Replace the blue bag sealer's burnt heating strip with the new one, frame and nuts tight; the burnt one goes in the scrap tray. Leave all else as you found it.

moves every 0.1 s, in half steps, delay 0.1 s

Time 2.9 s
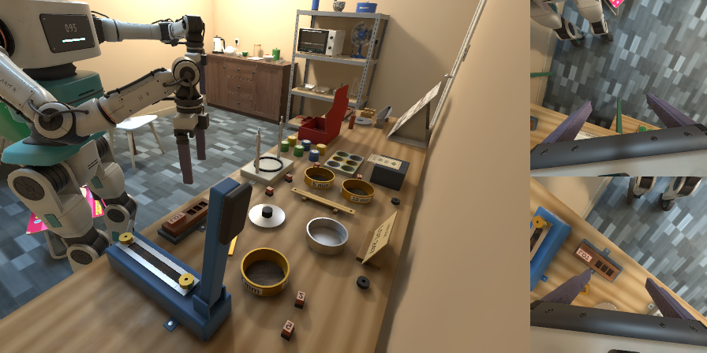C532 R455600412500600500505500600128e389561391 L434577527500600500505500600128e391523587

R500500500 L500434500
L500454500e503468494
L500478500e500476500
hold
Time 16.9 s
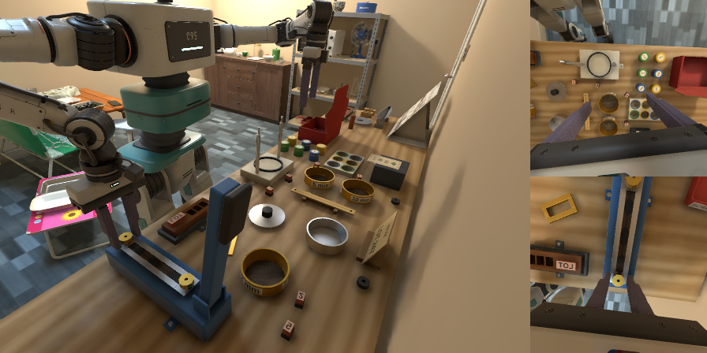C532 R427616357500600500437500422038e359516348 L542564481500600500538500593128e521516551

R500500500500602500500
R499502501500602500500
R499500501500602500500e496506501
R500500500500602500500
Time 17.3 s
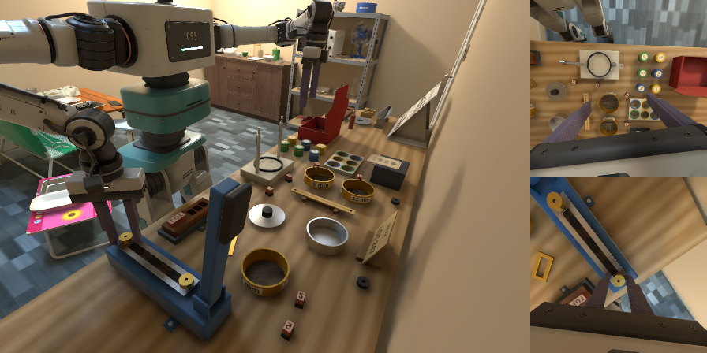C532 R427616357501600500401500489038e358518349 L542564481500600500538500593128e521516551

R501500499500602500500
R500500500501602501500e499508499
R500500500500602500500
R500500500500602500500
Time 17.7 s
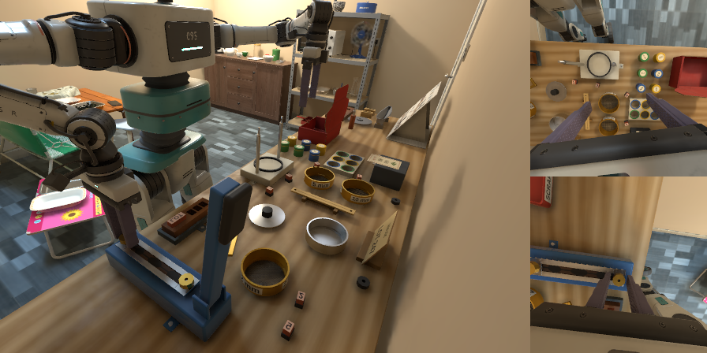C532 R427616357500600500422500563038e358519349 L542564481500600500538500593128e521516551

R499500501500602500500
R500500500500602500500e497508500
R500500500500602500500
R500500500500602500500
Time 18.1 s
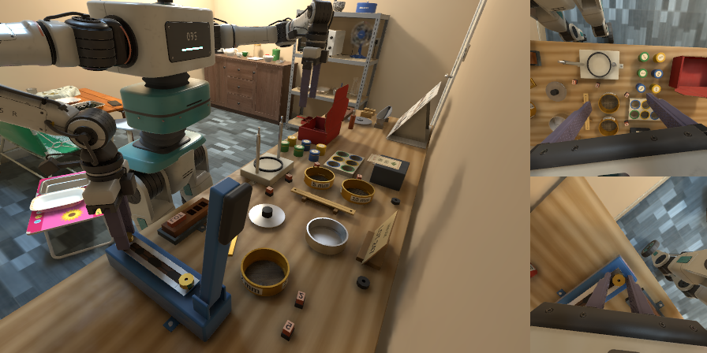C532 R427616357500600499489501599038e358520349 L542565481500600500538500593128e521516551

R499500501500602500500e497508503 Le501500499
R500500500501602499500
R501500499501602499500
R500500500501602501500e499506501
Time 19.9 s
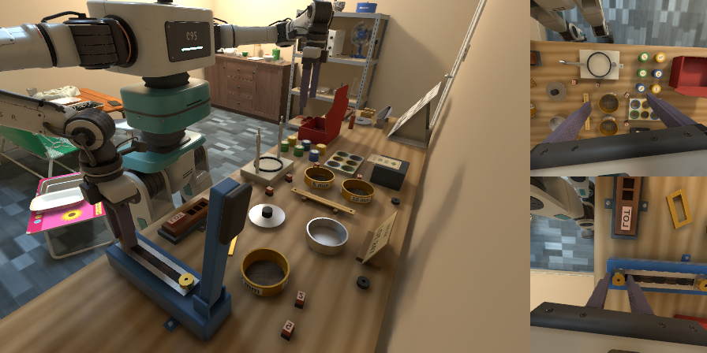C532 R427616357500600500579500439036e356524351 L542564481500600500538500593128e521516551

hold
hold
R500500500500492500500
R500500500499456499500
R500500500499418499500
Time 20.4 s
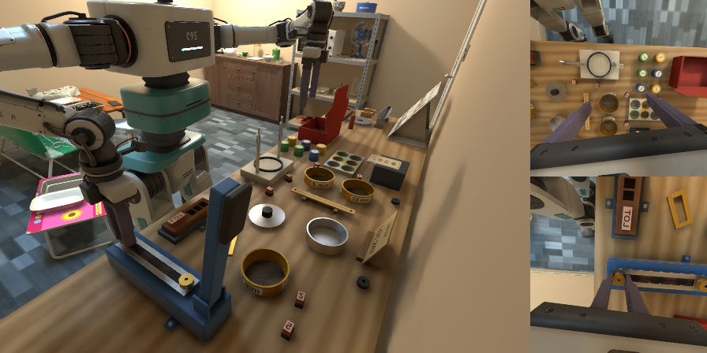C532 R427616357500600500581500441027e356524351 L542564481500600500538500593128e521516551

R500500500500400500500e501496499
R500500500500398500500
R500500500500398500500
R500500500500398500500e501496499
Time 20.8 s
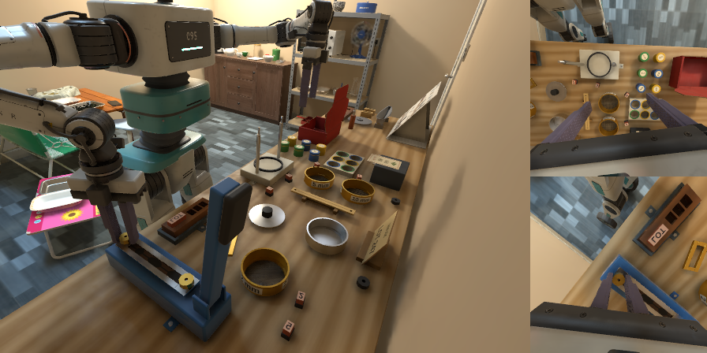C532 R427616357500600500600500507027e356523350 L542564481500600500538500593128e521516551

R500500500500398500500
R500500500500398500500
R500500500500398500500e504494499
R499500499500398500500
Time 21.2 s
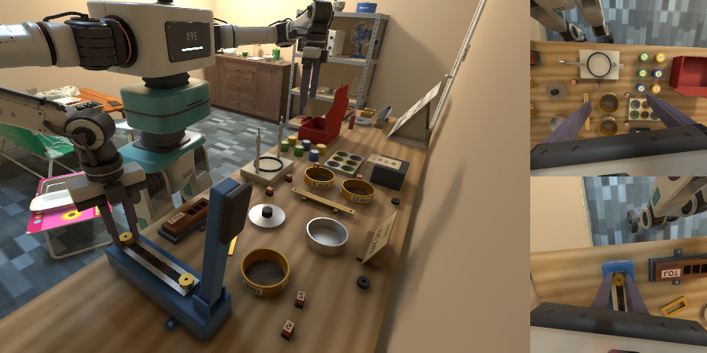C532 R427616357500600500565500576027e357521350 L542564481500600500538500593128e521516551

R499502499500398500500
R499502499500398500500e500496497
R499502499500398500500
R499502499500398500500
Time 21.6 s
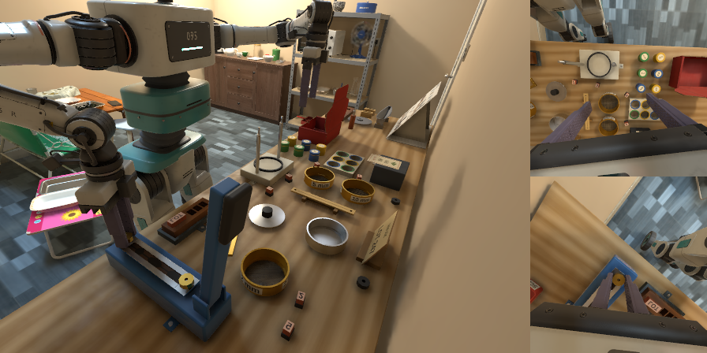C532 R427616357500600501493499600027e358520349 L542564481500600500538500593128e521516551

R499502499497398500500e499498499
R499502499497398500500
R499502499500398500500
R500502497500398500500e499498499
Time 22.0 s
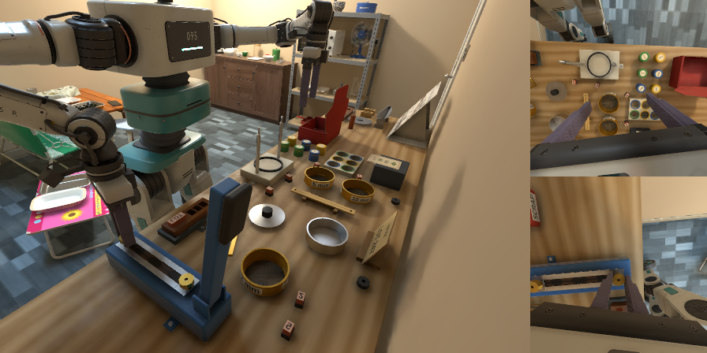C532 R427616357500600500424500565027e358519349 L542565481500600500538500593128e521516551

R500502497500398500500
R500502497499398499500
R500502497499398499500
R500502497499398499500e500498500
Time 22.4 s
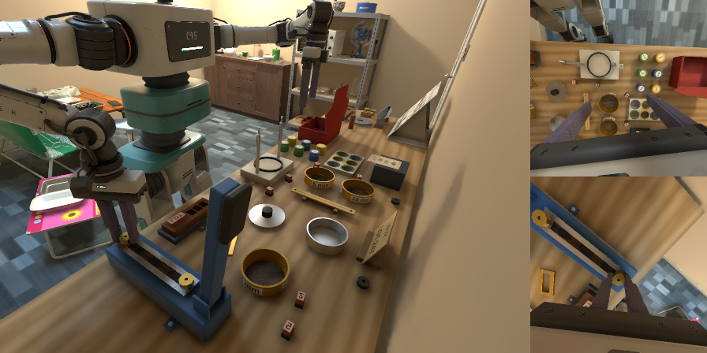C532 R427616357500600500400500493027e358518349 L542564481500600500538500593128e521516551

R500502497500398500500
R500502497500398500500
R500502497499398499500e500498500
R501502499499404499500
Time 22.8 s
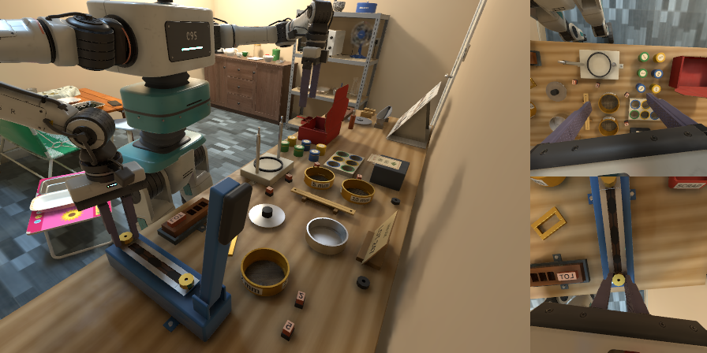C532 R427616357500600500434500425027e359517348 L542564481500600500538500593128e521516551

R501502499500442500500
R501502499500480500500
hold
hold
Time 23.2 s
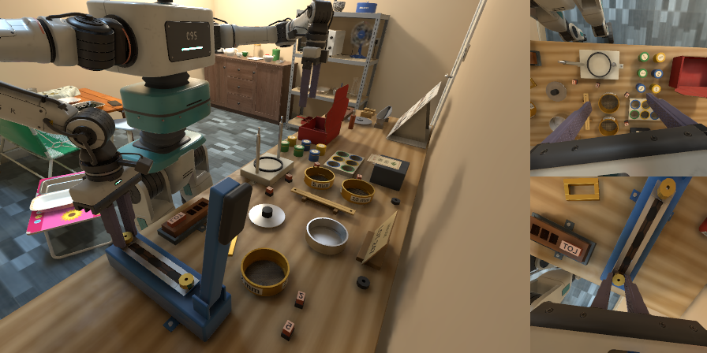C532 R427616357500600500475500403027e359517348 L542564481500600500538500593128e521516551

R501502499500502500510
hold
hold
hold
R500500500500508500500
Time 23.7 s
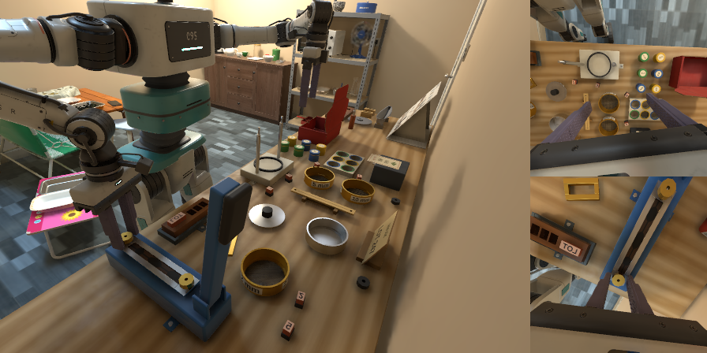C532 R427616357500600500475500403037e359517348 L542564481500600500538500593128e521516551

R500500500500546500500
R500500500500588500500
R500500500500606500500e491508503
R500500500500608500500
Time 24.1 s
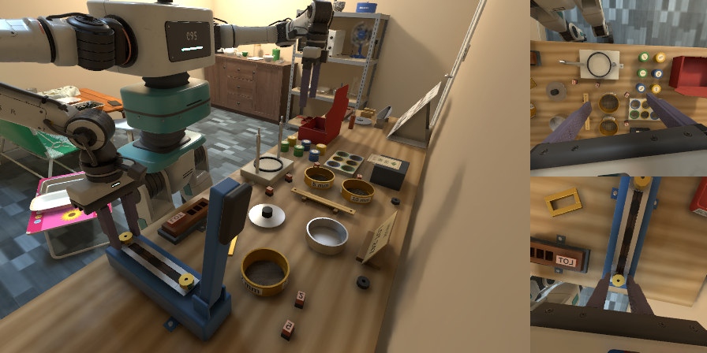C532 R427616357500600500443500418037e359517348 L542564481500600500538500593128e521516551

R500500500500608500500
R500500500500608500500
R500500500500610500500e496508501
R500500500500610500500
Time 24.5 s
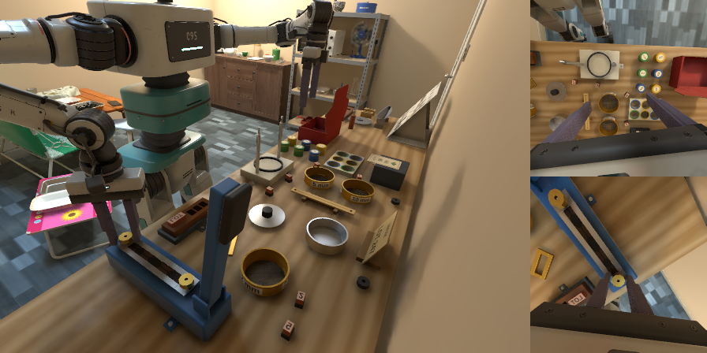C532 R427616357500600500401500487037e358518349 L542564481500600500538500593128e521516551

R500500500500608500500
R500500500500608500500e500506500
R500500500500610500500
R500500500501610501500
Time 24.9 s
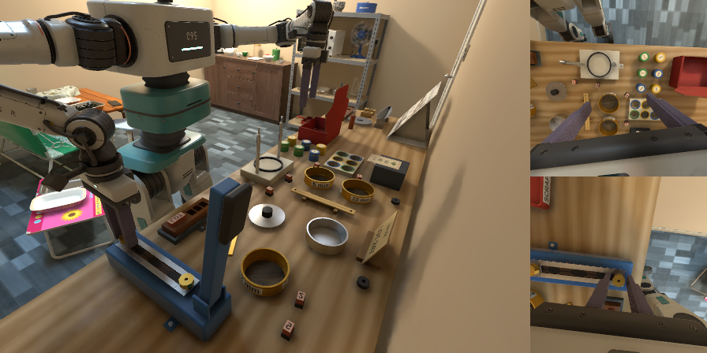C532 R427616357500600500424500565037e358519349 L542564481500600500538500593128e521516551

R500500500501608501500e499508499
R500500500500608500500
R500500500500610500500
R500500500500610500500e497508503 Le501500501
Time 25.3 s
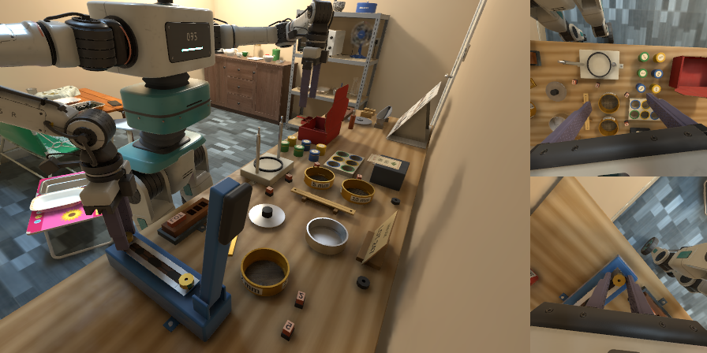C532 R427616357500600500497500600037e357520349 L542565481500600500538500593128e521516551

R500500500500608500500
R500500500500608500500
R500500500501608501500e497508503
R500500500500608500500
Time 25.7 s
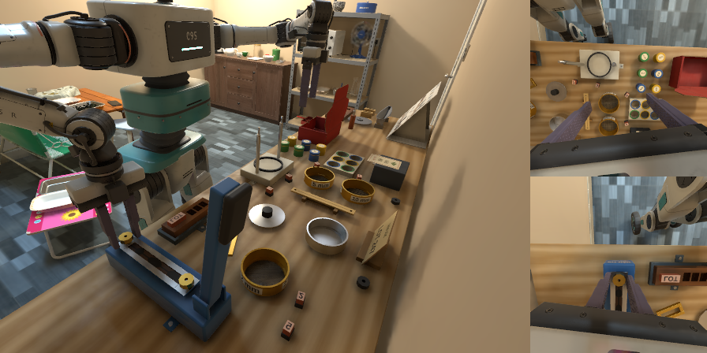C532 R427616357500600500573500569037e357521350 L542564481500600500538500593128e522516551

R500500500500610500500
R501500501500610500500e496508504
R500500500500608500500
R500500500500608500500
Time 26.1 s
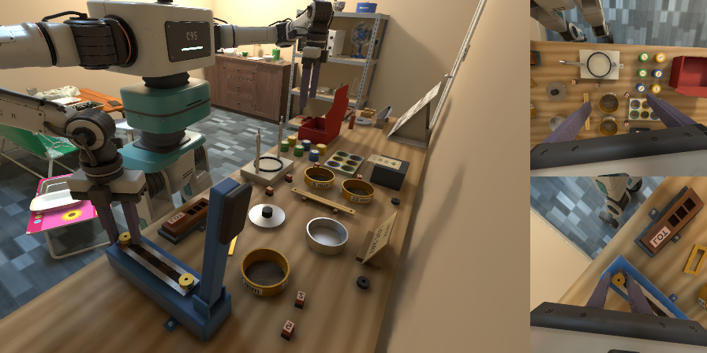C532 R427616357500600500600500492037e356523350 L542564481500600500538500593128e522516551

R500500500500608500500e496508504
R500500500500602500500
R500500500501564499500
hold
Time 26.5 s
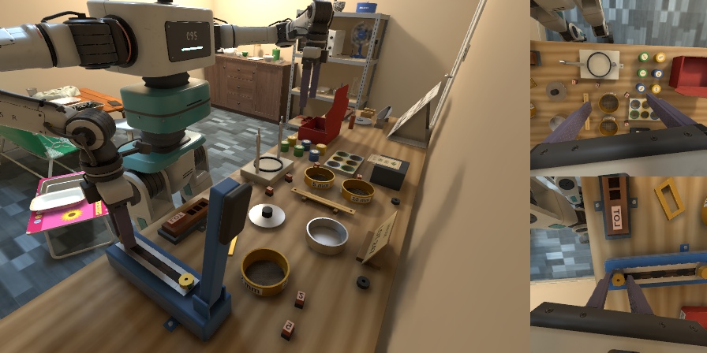C532 R427616357500600500562500422037e356525351 L542564481500600500538500593128e522516551

R500500500500502500500
hold
hold
R500500500500500500486
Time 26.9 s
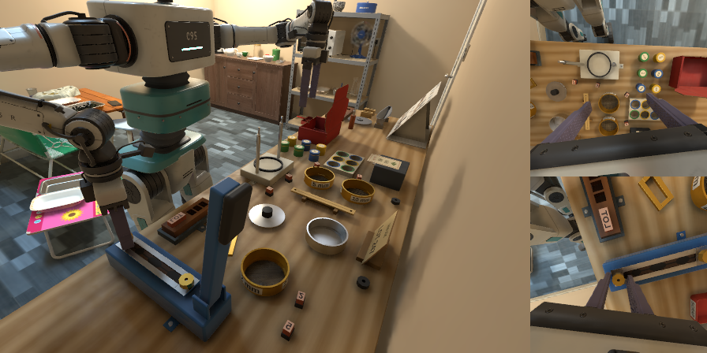C532 R427616357500600501555500416037e355525351 L542564481500600500538500593128e522516551

hold
hold
hold
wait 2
R501500499500492500500
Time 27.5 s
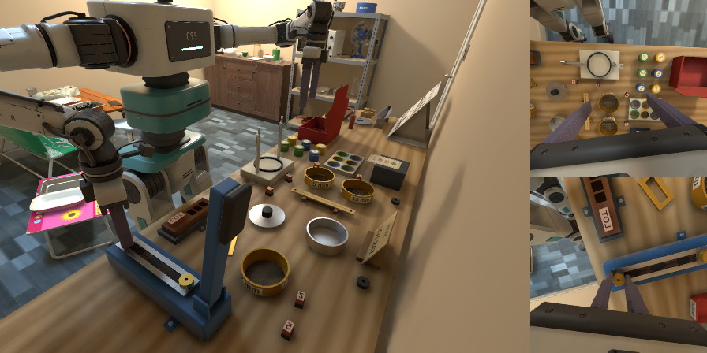C532 R427616357500600501555500416028e355525351 L542564481500600500538500593128e522516551

R501500499500456500500
R501500499499418499500e503500500
R500500500499402499500
R500500500499400499500
